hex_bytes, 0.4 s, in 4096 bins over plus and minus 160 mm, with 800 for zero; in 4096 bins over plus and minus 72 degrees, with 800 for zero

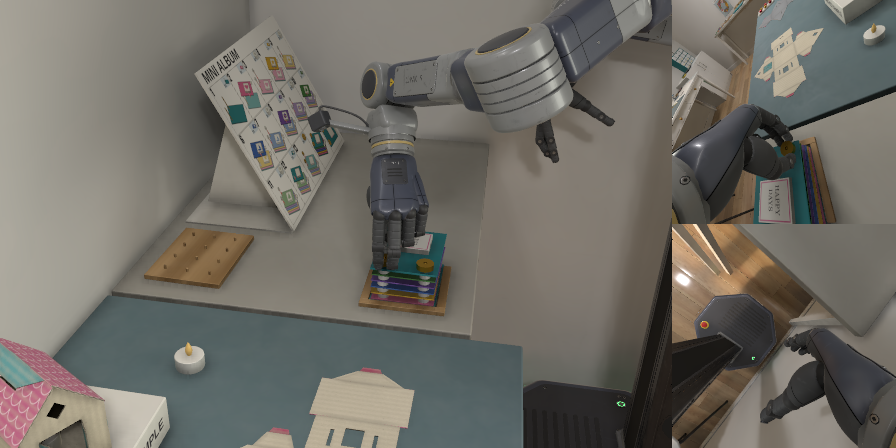R 463 523 1350, 62 76 -18, -76 64 9, 96, tips 15 -12 123, 21 106 124, 4 106 125, -13 107 122, -28 104 102. L 66 531 922, 0 100 -1, -4 2 100, 17, tips 15 -31 124, 24 -62 125, 6 -64 125, -10 -40 63, -21 -39 57. Base. Camera 1401, 0 46 89, 100 0 0

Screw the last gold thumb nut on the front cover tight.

8008008008008008000008008008008008008008008008008008008008008008007FD801814809810BA2FC28037E47FB7FF8197F98008207F98018027DC7F77FC7E2800800800
